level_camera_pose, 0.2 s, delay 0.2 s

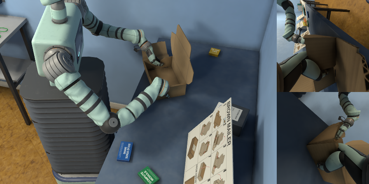R 99 1152 1137, 45 89 8, -19 1 98, 5, tips 12 31 104, 18 47 104, 4 49 103. L 78 1136 1366, 74 67 5, -6 -1 100, 0, tips 12 -33 103, 16 -43 105, 4 -41 104. Base. Camera 1173, -3 70 71, 100 4 0
R525788534545589508481501598005t500500500i500500500m500500500 L519784592574567505494499600000t500500500i500500500m500500500 B500500500

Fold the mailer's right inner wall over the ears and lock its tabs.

R525789534545589509481500598000t502516494i500493497m500499499 L520784592574567505494499600000t499476488i501515492m501516488
